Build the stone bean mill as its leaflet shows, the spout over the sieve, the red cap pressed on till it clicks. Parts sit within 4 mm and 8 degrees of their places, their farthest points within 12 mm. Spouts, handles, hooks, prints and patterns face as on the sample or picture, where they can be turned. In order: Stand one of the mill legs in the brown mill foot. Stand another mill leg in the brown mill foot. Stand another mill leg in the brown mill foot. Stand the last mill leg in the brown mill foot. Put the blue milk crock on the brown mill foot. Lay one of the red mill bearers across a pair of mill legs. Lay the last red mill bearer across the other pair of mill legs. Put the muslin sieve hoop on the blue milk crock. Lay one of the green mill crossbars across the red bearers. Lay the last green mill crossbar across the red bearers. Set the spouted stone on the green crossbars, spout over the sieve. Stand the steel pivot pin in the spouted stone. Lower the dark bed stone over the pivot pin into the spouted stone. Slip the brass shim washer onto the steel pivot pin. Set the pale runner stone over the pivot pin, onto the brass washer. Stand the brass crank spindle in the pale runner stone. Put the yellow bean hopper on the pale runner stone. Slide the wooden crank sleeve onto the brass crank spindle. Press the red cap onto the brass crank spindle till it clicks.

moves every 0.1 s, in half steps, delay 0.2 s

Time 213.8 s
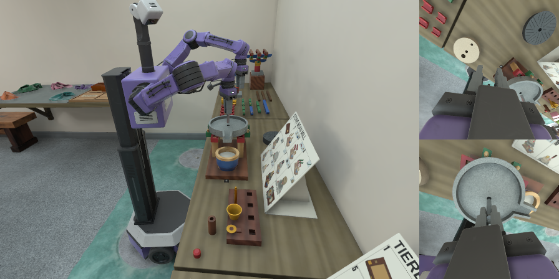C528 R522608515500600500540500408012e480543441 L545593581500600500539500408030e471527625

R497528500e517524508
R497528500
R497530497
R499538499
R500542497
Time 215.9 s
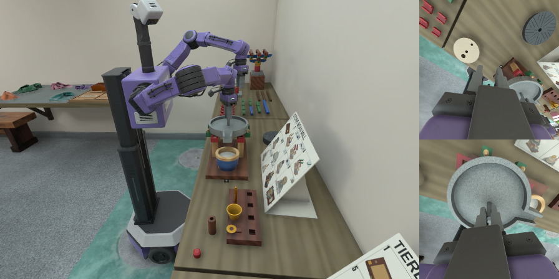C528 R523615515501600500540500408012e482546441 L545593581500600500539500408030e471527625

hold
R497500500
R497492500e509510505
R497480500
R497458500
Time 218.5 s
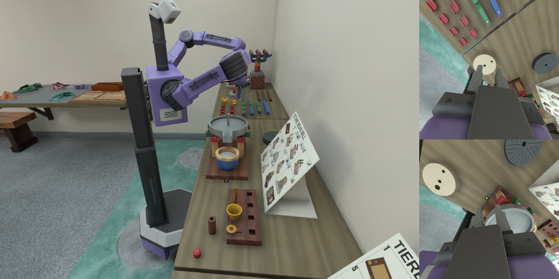C528 R544602554500600500566500425029e521541468 L546593624500600500565500424030e463527642

B533503572
B529503563
B524502553
B518502537
R497500495 L497500495 B512501522
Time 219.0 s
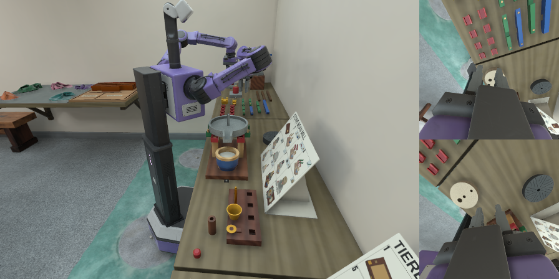C528 R552602591500600500583500445029e553541503 L536594659500600500582500443030e450527655

L498500493
R498500490501502499500e506512508 L498498490 B501501494
B499501481
R498500493 B500501468
R500502494 L501502496 B500501457
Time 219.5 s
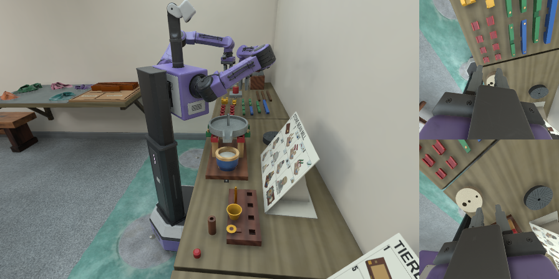C528 R553602598500600500586500448029e560541514 L534593665500600500585500447030e447527659

R501502496 B500501446
L501502496 B500501436
B500501428
R497500495 B500501421
B500501417
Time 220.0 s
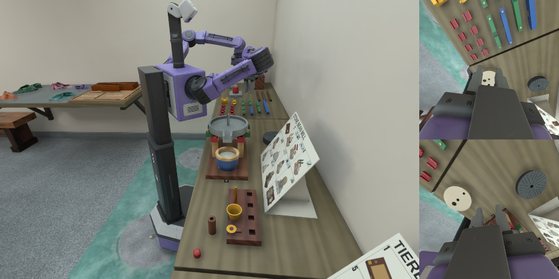C528 R560602579501600500575499434029e553542496 L553593648500600500574500433030e464527657

L497502497 B500501415
B500501415
B500501416
L496500499 B501501420
B501501426
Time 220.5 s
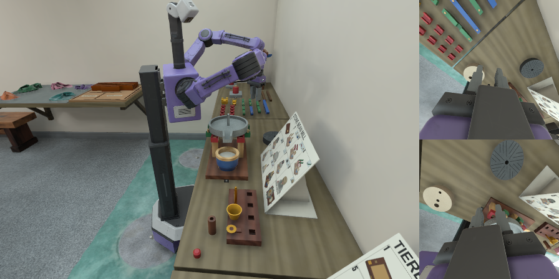C528 R563602545501600500553500415029e533542468 L576593613500600500552500415030e493527647

B501501434
B500501442
L496500504 B500501453
B501501465
R497500503 L495500506 B501501478
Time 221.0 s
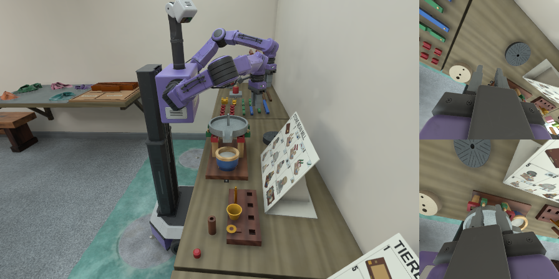C528 R558602517501600500532500405029e510542449 L586593580500600500531500405030e515527632

hold
R500502506 L496504507
hold
hold
hold
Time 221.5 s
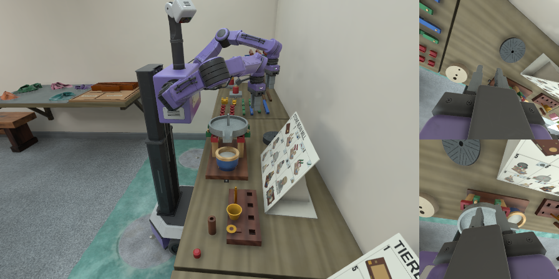C528 R556602511501600500527500404029e503542444 L588593573500600500525500403030e521527627

hold
R501502501500496500500 L497502500500504500500 B500500500
R507504504500492500540 L499504499500510500500
R516516509500482500540 L501512496500522500500
R529530513501474499540 L504520493500532500540
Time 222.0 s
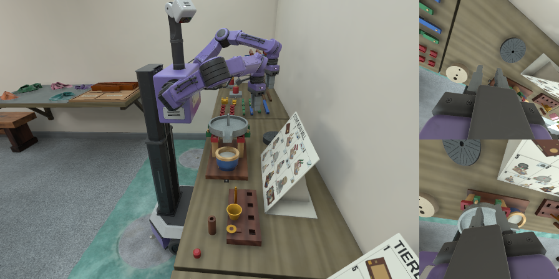C528 R557602512501600500528500404029e503542445 L588593574500600500525500403030e521527628

R541552518501464499526 L507528490500542500540
R551568521501458499500 L508534488500548497540
R557582524501452499500e560570535 L508538488500552497524
R558588525501450499500e560578538 L508542488500554497500
R560594526501448496500e558584541 L508542488500554500500
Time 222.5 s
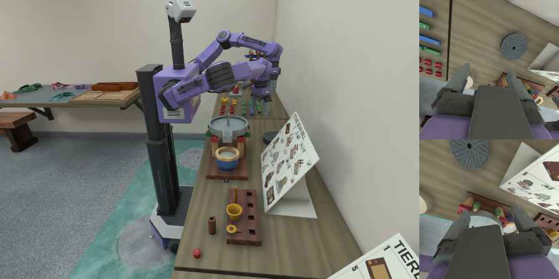C528 R563610514501600500546500411094e508546448 L589597572500600500502500400094e523529628

R561598525501448496500e554584545 L509544487500552500500
R561602525501446496500e551584551 L509544487500552500500
R561604525501448499500e546586554 L509544487499552499500
R558606525501448499500e543588560 L509544487499552499500
R557608524501450499500e536586562 L508544488499552499500
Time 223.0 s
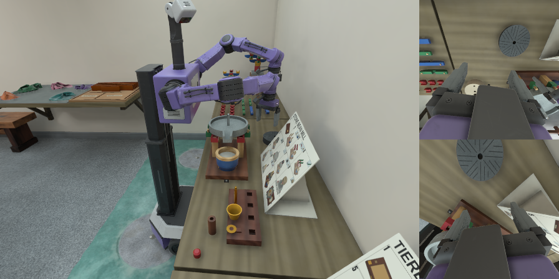C528 R575627519501600501573500432094e518559454 L591605569500600500467500406094e528535627

R546602520503458497500e530582556 L508546488500554497500
R538592515503466497500e521572551 L506546487500554497500e522538487
R523574510503478497500e515560540 L506546487499554499500e532552485
R510556507 L508544485500552500500
R503538503 L508546488500552500500
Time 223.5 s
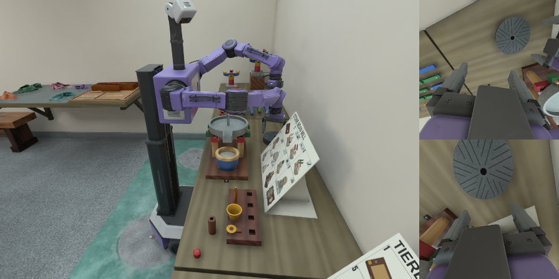C528 R585646523501600503590501455094e524573463 L594614567501600499436500423094e532542627

R500524500 L508548488500552500500
L508548488499554499500
R496506499499500499500 L508548485499554499500
L508546485499552499500
L506548487499552499500e524558476
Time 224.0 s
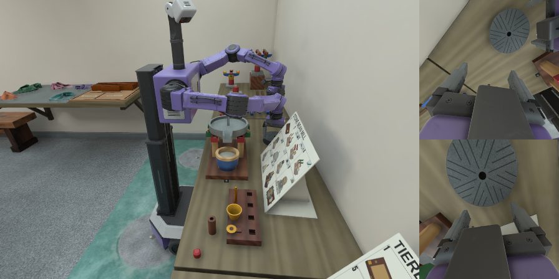C528 R587653524501600504591500459094e524578465 L596622564501600498414500450094e536549626

R497500500 L508548488499552499500
L508550488499552499500
L508550488499554499500
L508550488499554499500
L506550487499554499500
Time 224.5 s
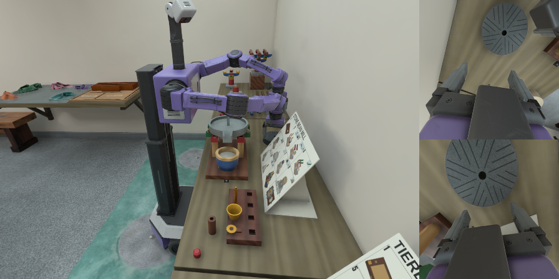C528 R587653524502600503591500459094e524578465 L598631562500600497402500482094e539557624

L508550485499552499500
L506552487500552500500
L508552488500552500500
L507554490500550500500e509558463
L505554491499544499500e509560465
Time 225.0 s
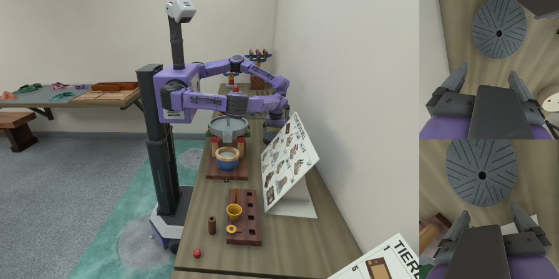C528 R587653524502600503591500459094e525578465 L600641559499600497402500517094e541565621

L503552494499532499500
L500548497
L499536499
L497524500
L496512499500502500500
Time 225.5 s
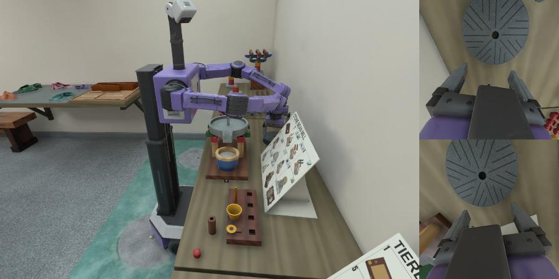C528 R587653524502600503591500459094e525578465 L602651557498600497409500540094e542573617

L496506502
L496502502
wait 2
R497506500 L494506500
R497514503 L494514497
R497528503 L493528496
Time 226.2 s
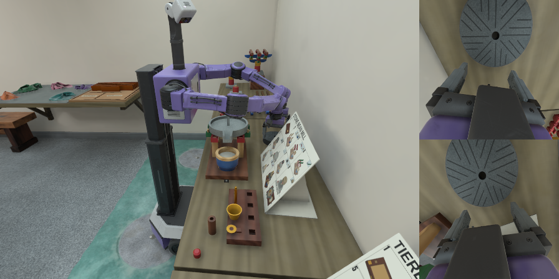C528 R587653524502600503591500459094e525578465 L602653557498600497409500542094e542574616

R499538504 L494538495
R499538501 L494538497
R497534500 L496534499501500499500
R497524500 L496524502
R497516500 L496514502
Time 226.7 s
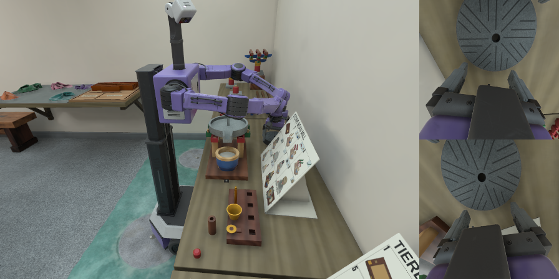C528 R587658524501600503591500459094e525580467 L601658556498600497409500541094e542576615

R497508503 L494508500
R497504506 L493504496
R499500510503500500500 L490502491497500500500
R499498513 L488500487
R499498516506500500500 L488498484496498502500
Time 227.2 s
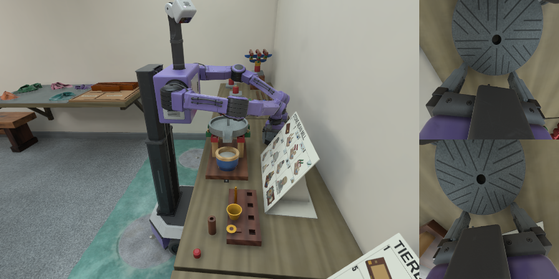C528 R587661525502600503591500459094e525582468 L601661556499600497409500541094e542578614

R498496517 L486498480495500503500
R498496520507502498500 L483498477
R498494523e502518518 L481498473492500503500
L480498471e500520479
R500494524 Le500520479
hold
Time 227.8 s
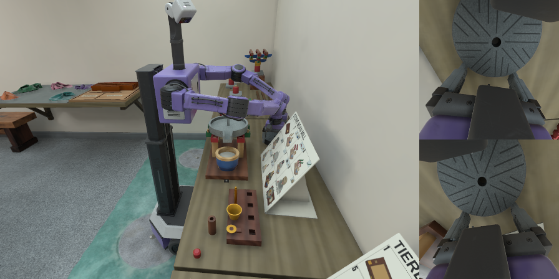C528 R587661525501600504591501459094e525582468 L601661555499600497409500541094e542578614

hold
hold
R500492527 L481496470
R502490528511502497500 L480492469
R502482528 L481484467489500503500
R502470528 L481472467
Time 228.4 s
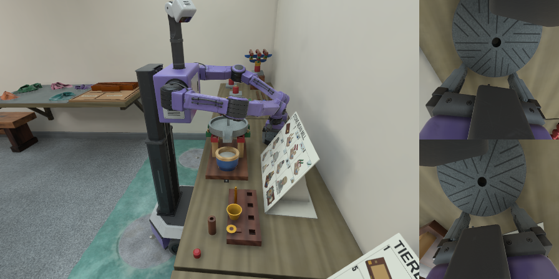C528 R587661525501600503591501459094e525583469 L601661555499600497409500541094e542578614

R502448528 L481452467
R500426530 L478430467
R497408530 L477412469e501480496
R496402529 L477404469
R499398528 L478402467
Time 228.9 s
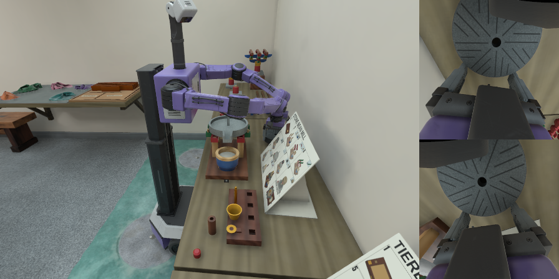C528 R588656525500600502591501459094e525580468 L601656555499600498409500541094e542576614

R499400528e500472503 L478402467
R500398527e500474506 L478400467
R497398527 L477400469
R497400527 L477402469
R497404527511502497500 L477406469
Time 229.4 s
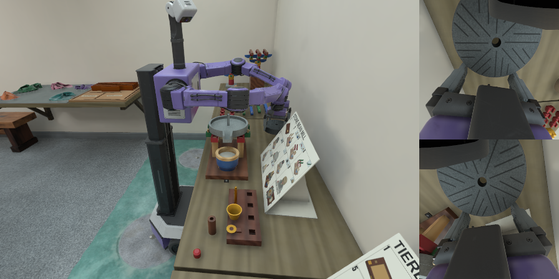C528 R587640525500600502591501459094e525572466 L601640555499600498409500541094e542568617

R499418528 L479420470
R497434527 L480436469
R497452527 L478454467
R497466527 L478468467
R497476527
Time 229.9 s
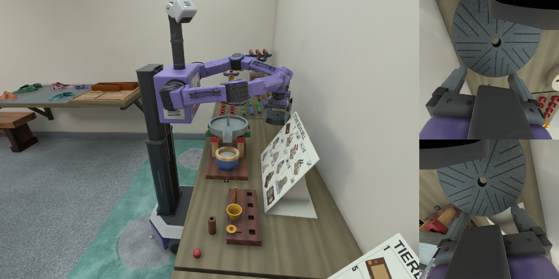C528 R587626525500600502591501459094e524565466 L601626555499600498409500541094e541561617

hold
L477486469
hold
R497486527
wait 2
B496500503
B484500511
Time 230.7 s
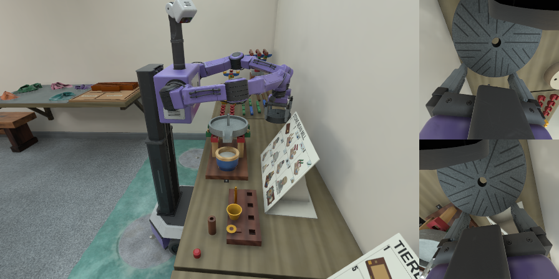C528 R587624525500600502591501459094e524563466 L601624555499600498409500541094e540560617

L476488470486500504500 B468499522
R489482530 B453499533
B444498539
L460478475 B441498537
R475476528 B448498535
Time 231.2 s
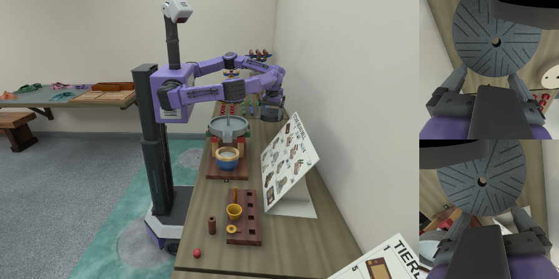C528 R578625535499600502594502465094e518563471 L590626566498600498406499535094e526559624

B462499525
L485486463 B479500513
R522502520 L511504461
L518514462
L501502463
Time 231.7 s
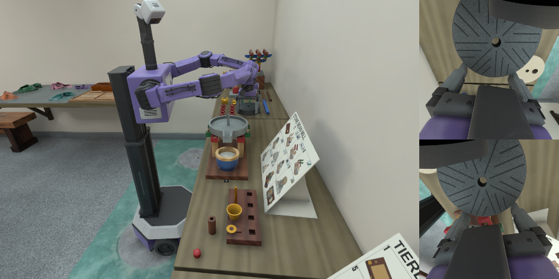C528 R553622549501600502596499473094e503563480 L562622580501600497404502527094e496559634

R487482526
L464476465
hold
hold
hold
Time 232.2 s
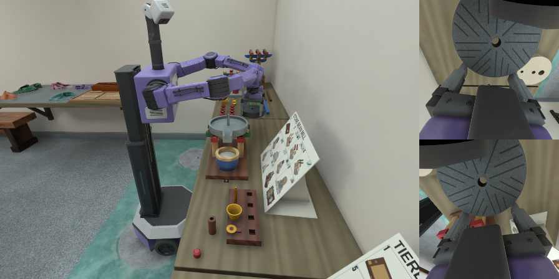C528 R558625548499600502596501473094e503563479 L567625580499600497404500527094e497559634

hold
hold
hold
hold
L478484464
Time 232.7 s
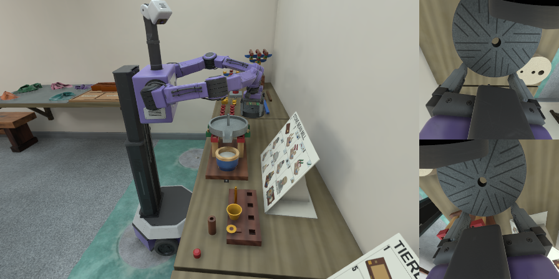C528 R558625548499600502596501473094e503563480 L567625580499600497404499527094e497560632

hold
hold
R496488526
hold
R488478522 L478480464
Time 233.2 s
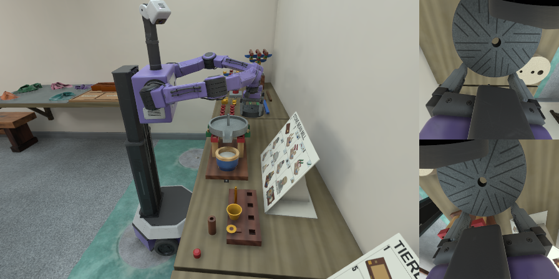C528 R558624548499600502596501473094e503563480 L567625580499600497404500527094e497560632

R487470518 L477472460
R479458505 L470458452
R470442492 L458444439487500502500
R456432477 L448434424
R448430465e480478442 L437430414
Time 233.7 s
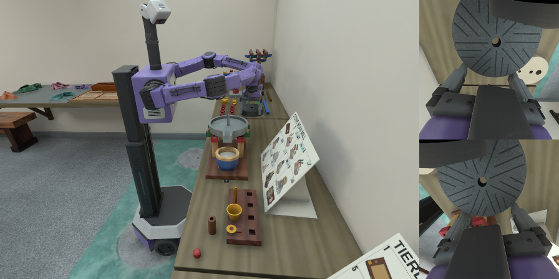C528 R557622547500600502596501473094e503562479 L565622579499600497404500527094e497559632

R444432458e477482436 L433432407487500502500
R444436455510502498500e474484436 L430436405
R442440454e469486435 L430440405
R441442452 L428442403
R439444451 L427444402489500503500
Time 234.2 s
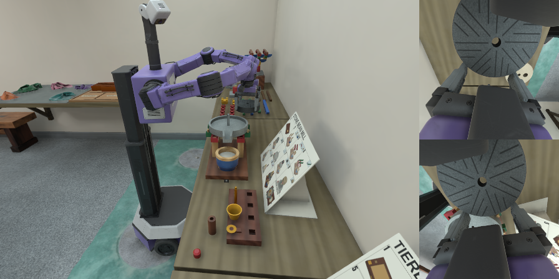C528 R548612536500600503596501473094e498556467 L557612568499600497404499527094e495552630

R439446448510504498500 L425446401e502486456
R439448448 L425448401
R439452448 L425452401
R439454448e454502440 L424454402
R438456447e453506442 L422456401
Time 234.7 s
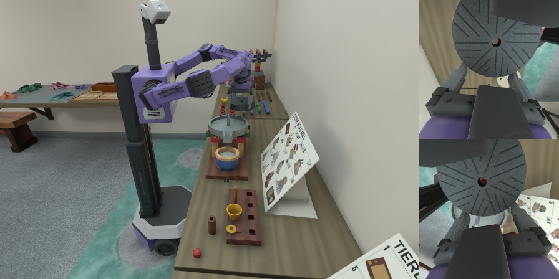C528 R537603523500600503596501472094e489552453 L547603555498600498404499528094e494546624

R436460445e450510442 L422460401487500502500
R436464443e447512445 L421462400
R436470443508504497500e445518445 L422470401
R437478444 L422478401489500503500
R446492455 L431490412
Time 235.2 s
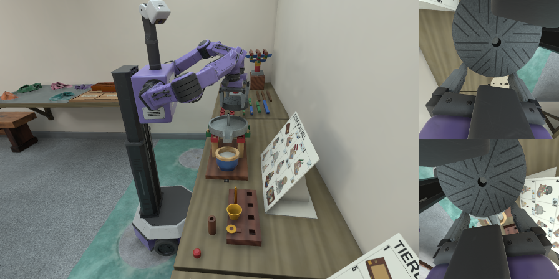C528 R526597510500600503596501472094e478552440 L536597541498600498404499528094e492540617

R459506471 L444506428
R474514490 L457512449
R486514506 L470512465
L477506474
hold
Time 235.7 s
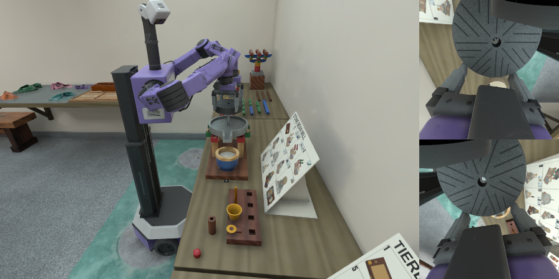C528 R518598499500600503596501472094e467556431 L528598530499600498404499528094e491539609

hold
R495492517
hold
hold
R497494519
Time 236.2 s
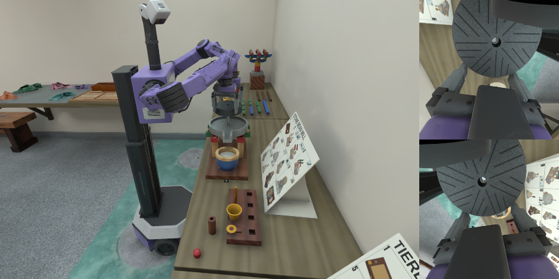C528 R518600499500600502596501472094e467557430 L527600530498600498404499528094e491539609

R497498519 L480498477487500502500
R495506520508504497500 L480504477
R497512519 L480512477
R497516519507504498500 L482516478
R497516519 L482516478486500504500
R497516519 L482516478
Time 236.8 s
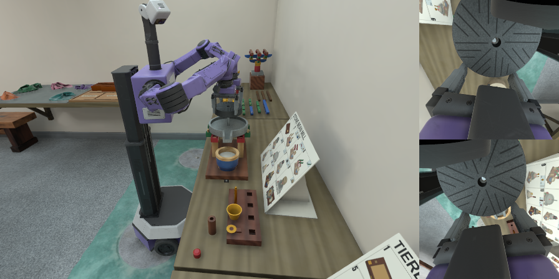C528 R518602499500600502596500471094e467558430 L527602530499600498404499528094e491540609

R497520519 L480518477e517532502
R495524517 L480522477
R495528517 L482526476
R495530517 L482528476
R497530519 L482528476
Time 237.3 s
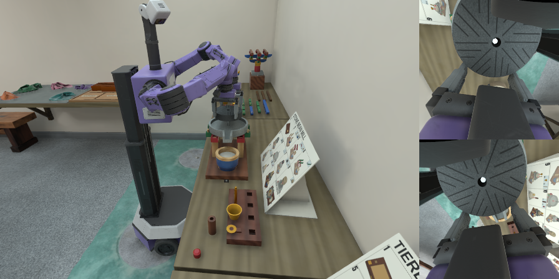C528 R518607499500600501596500471094e467559430 L527607530498600497404499529094e493542610

R497530519 L480528477489498501500
R497530519508502497500 L480528477
R497530519 L480528477
R498528517 L482526476
R497524519 L482522476
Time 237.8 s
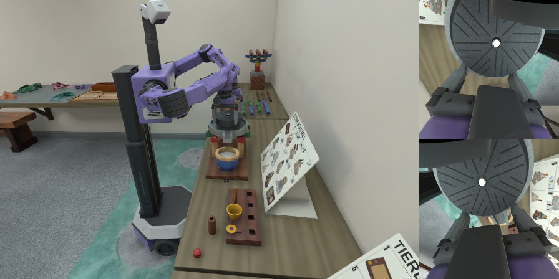C528 R518614499500600501596500471094e467562429 L528615530499600497404500529094e494545609

R497516519 L482516476
R497510519 L482508476
L482502478
R497500519 L482498478
hold
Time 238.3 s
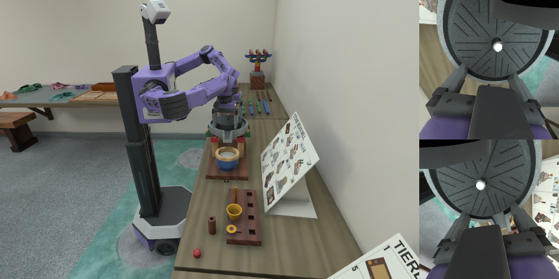C528 R518620499501600501596500471094e467564429 L528620530499600497404500529094e495547609

L482498478
R498500517
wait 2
R498500514 L485498481492500503500
R498500511507502498500 L486500482493500502500
R496500507e510508507 L488500487494500500500
R496500504504502498500e510510504 L491500489497500500500
R496500499 L494502495e508520500
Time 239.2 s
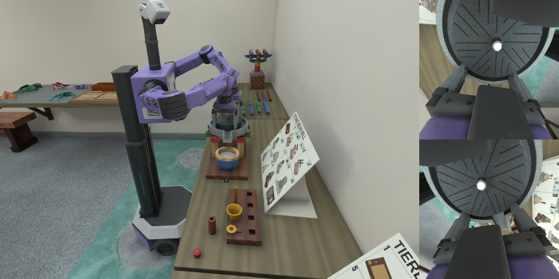C528 R518620499501600502596500471094e467564429 L527620530499600496404500529094e495547609

R494502495501500499500 L497502500499502499500
R495502490 L497502506
R494500489 L498500509
R494490489 L499492507
R495476490 L499480507
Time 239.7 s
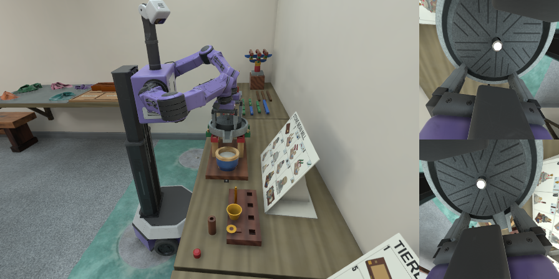C528 R518620498501600502596499471094e466565428 L527620531500600496404501529094e495548609

R496456483500502500500 L498456511
R497442465500502500460 L496436523
R496446429500504500460 L490422550500498500500e487472545
R496460394500506500462 L486418582503498500500e481468572
R495482364 L482422607e475470593
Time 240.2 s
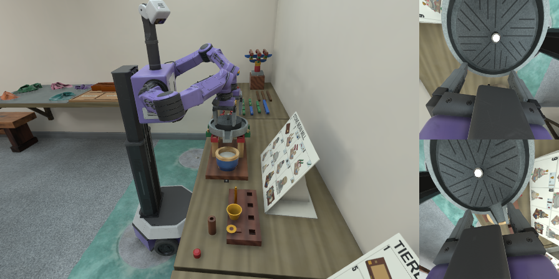C528 R517614495502600502596499470064e464565427 L528614533500600496404501530094e494545612

R496498352499508501500 L480426624e468470605
R496514346 L479434634504500501500e462476608
R494522345499508501500 L478440639e456482609
R494528345499508501500 L478448641506500500500e452490607
R494532345497508500500 L478454641e449498605
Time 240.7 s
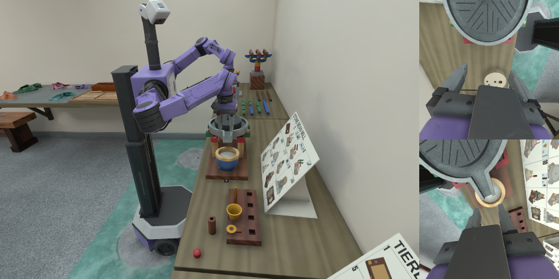C528 R517611470502600503594499467041e448571421 L525599553500600497404501529094e488537629

R494536345496508502500 L479466631e451506593
R496540346496508502500 L483478619504500501500e459514579
R496542346 L485494591
R496546346497506500500 L488506564
R494548347497506500500 L492510539
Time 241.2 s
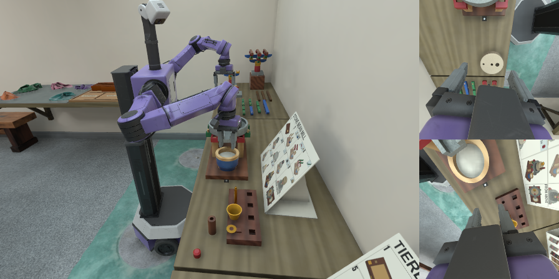C528 R517617441501600502592500462041e434578419 L522592578501600499404501529094e477536650

R496550349497508500500 L495510520
R494554350497508500500 L496508510
R496556352497508500500
R495560353497508500500
R496564354
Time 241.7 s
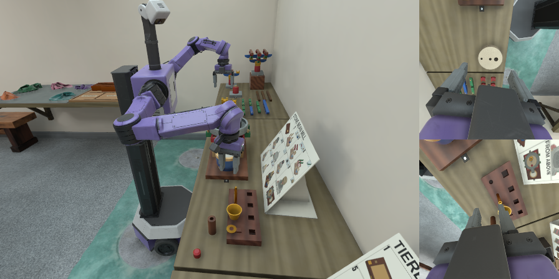C528 R516626413500600502591500458041e430581419 L521593585500600500404500529094e474538657

R495572359497506500500
R495578367497506500500
R495584388
R495584412496504499500
R497574444
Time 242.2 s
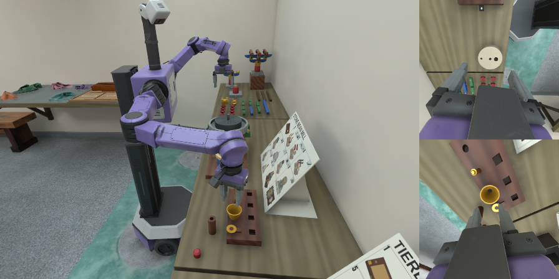C528 R516639386499600502589502454041e435579419 L521593585500600500404500529094e474538657

R497558468
R498540487
R497524497
R497512500
R496506502
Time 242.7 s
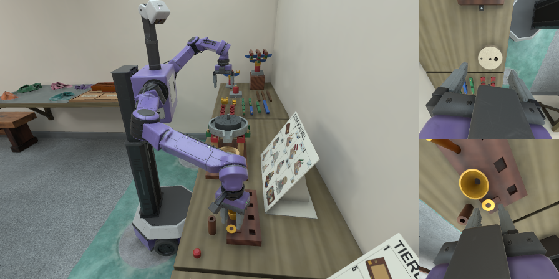C528 R516651377500600501588501453041e443577420 L521593585500600500404500529094e474538657

hold
hold
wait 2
R495510503500502500500
R493520505
R492530503
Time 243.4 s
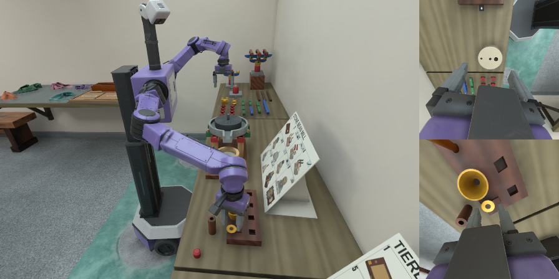C528 R516652377500600500588500453041e443577420 L521593585500600500404500529094e474538657

R492532503
R495526503
R496518504
hold
hold
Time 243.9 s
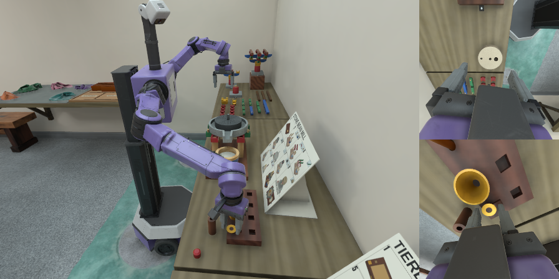C528 R515657377500600500588500452041e444578420 L521593585500600500404500529094e474538657

R496504502
R496504502500500500487
hold
hold
R496504502500500500496
